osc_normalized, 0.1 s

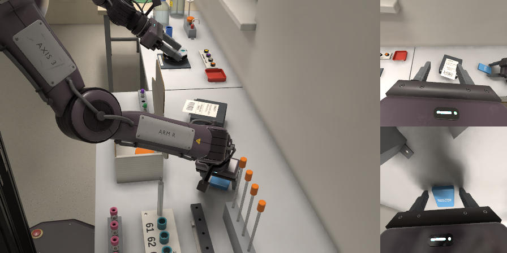R 553 -130 20, 24 29 -92, -85 53 -5, 78. L 474 216 260, 81 -11 -58, -13 -99 0, 65. Base. Camera 275 -833 776, 19 77 -60, 98 -19 7

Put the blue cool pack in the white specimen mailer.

[0.000, 0.000, 0.000, 0.000, 0.000, 0.000, -0.34, 0.000, 0.000, 0.000, 0.000, 0.000, 0.000, -0.18, 0.000, 0.000, 0.000]
